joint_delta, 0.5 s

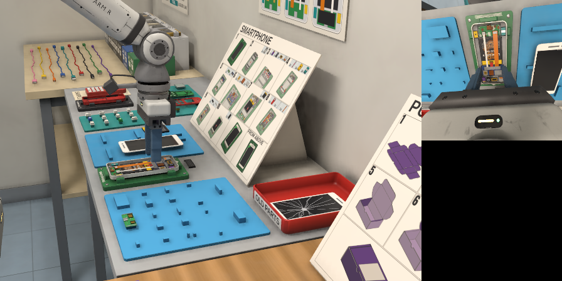R joints -6 16 114 -4 54 6, 501 32 51, -6 -6 -100, -3 100 -5, 44. Torso joints 340. Base. Camera 309 -1012 492, 27 89 -37, 96 -30 0

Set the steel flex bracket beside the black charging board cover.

R502511500503501498500 B500500500
